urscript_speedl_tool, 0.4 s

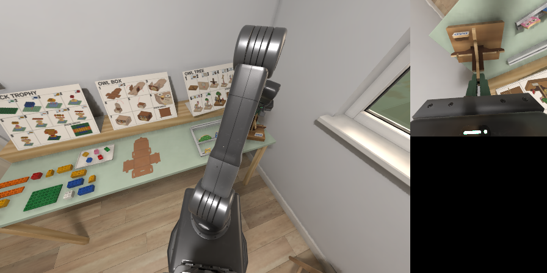R 326 528 695, 8 91 41, -98 0 20, 5. Base. Camera 711, 0 73 68, 100 0 0

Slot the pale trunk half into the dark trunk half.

speedl(in_tool([0.008, 0.000, 0.018, -0.01, 0.00, 0.00]), a=5)
rq_move(184)
set_base([0.000, 0.000, 0.000])
